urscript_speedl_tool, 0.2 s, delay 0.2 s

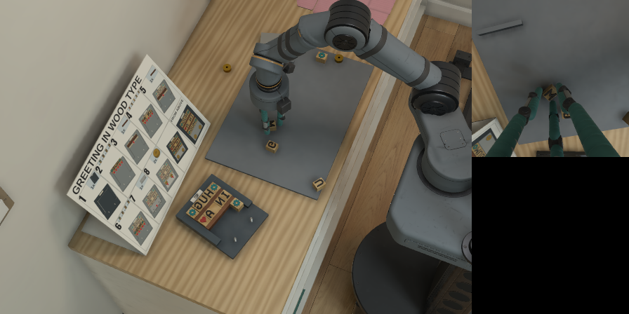R -6 1609 954, 0 100 0, 99 0 11, 36. Base. Camera 1644, -6 88 47, 100 6 0

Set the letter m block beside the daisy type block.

speedl(in_tool([0.000, 0.000, 0.000, 0.00, 0.00, 0.00]), a=5)
rq_move(212)
set_base([0.000, 0.000, 0.00])
